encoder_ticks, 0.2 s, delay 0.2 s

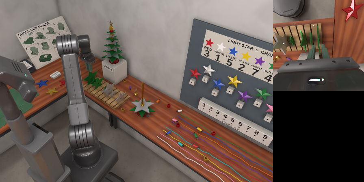R joints -44 48 62 0 70 53, 540 378 141, 0 0 -100, 15 99 0, 20. Torso joints 427. Base. Camera -365 -581 1112, 62 39 -68, 53 -85 0
1543,2589,2755,2047,2847,2652,20,427,0,0,2048

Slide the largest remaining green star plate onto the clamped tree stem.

1543,2610,2768,2047,2813,2652,20,427,0,0,2048
